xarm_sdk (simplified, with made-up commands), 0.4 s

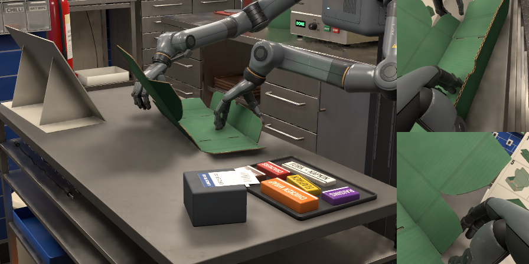R 664 -209 873, 1 24 -97, 91 41 11, 40, tips 17 19 124, 26 75 125, 6 75 125, -15 76 121. L 471 57 867, -11 9 -99, -82 56 14, 96, tips 17 13 122, 29 -106 124, 6 -106 125, -18 -107 121. Base. Camera 1138 1726 1404, -29 -91 -30, -95 31 -1
right.set_servo_cartesian([663.9, -209.4, 872.7, 173.8, -12.3, 115.5])
right.set_gripper_position(353)
right.move_thumb(16.7, 18.5, 123.5)
right.move_index(26.1, 74.9, 124.8)
right.move_middle(5.6, 74.9, 124.5)
right.move_ring(-15.1, 75.5, 121.1)
left.set_servo_cartesian([471.1, 56.9, 867.2, 171.9, 0.9, -124.7])
left.set_gripper_position(850)
left.move_thumb(17.1, 13.1, 121.8)
left.move_index(29.0, -105.8, 123.6)
left.move_middle(5.6, -106.3, 124.8)
left.move_ring(-18.0, -107.2, 120.6)
base.move(0.0, 0.0, 0.0)

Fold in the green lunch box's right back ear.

right.set_servo_cartesian([626.1, -209.9, 869.3, 173.8, -12.2, 116.6])
right.set_gripper_position(244)
right.move_thumb(17.2, 29.7, 121.6)
right.move_index(25.6, 68.8, 123.3)
right.move_middle(5.6, 71.7, 124.0)
right.move_ring(-14.6, 70.7, 121.1)
left.set_servo_cartesian([469.8, 58.2, 858.3, 169.7, 0.5, -124.8])
left.move_thumb(17.0, 12.5, 122.1)
left.move_index(28.8, -105.7, 123.9)
left.move_middle(5.6, -110.6, 125.2)
left.move_ring(-17.5, -107.1, 120.7)
base.move(0.1, 0.0, 0.0)
